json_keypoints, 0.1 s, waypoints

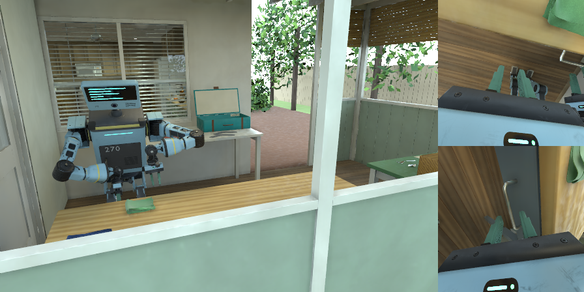R 365 -39 747, 61 1 -79, 79 0 61, 36. L 359 192 854, 9 7 -99, -1 -100 -7, 30. Base. Camera 2086 32 1547, -91 31 -26, 32 95 -2
{"right": {"points": [292.0, -40.3, 841.4, 343.5, -39.0, 729.5, 387.4, -39.1, 763.5]}, "left": {"points": [347.7, 184.1, 973.0, 358.6, 167.4, 852.0, 358.9, 217.2, 855.5]}, "base": [0.0, 0.0, 0.000]}

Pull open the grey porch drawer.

{"right": {"points": [302.6, -39.0, 827.2, 355.8, -37.7, 716.7, 396.1, -37.9, 747.8]}, "left": {"points": [347.5, 184.7, 973.3, 358.3, 167.5, 852.5, 358.7, 217.2, 855.7]}, "base": [-0.2, -0.1, 0.000]}
